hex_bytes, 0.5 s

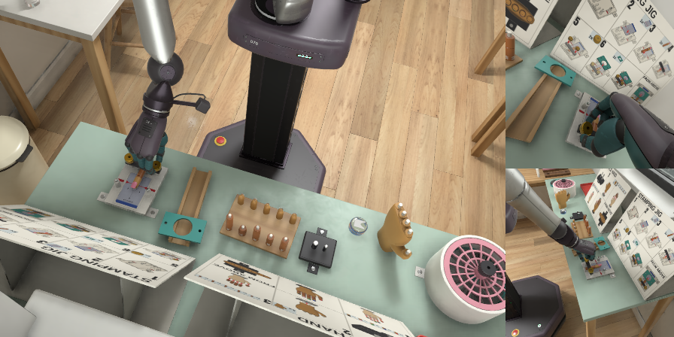R -165 889 563, 0 100 0, -39 0 -92, 10, tips 14 29 124, 16 64 125, 6 45 70, -10 42 62, -22 41 56. Base. Camera 942, 6 84 53, 100 -7 0

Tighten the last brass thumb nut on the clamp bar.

800800800800800800E2374C8018018B77F07FF800800800800800800800800800800800800
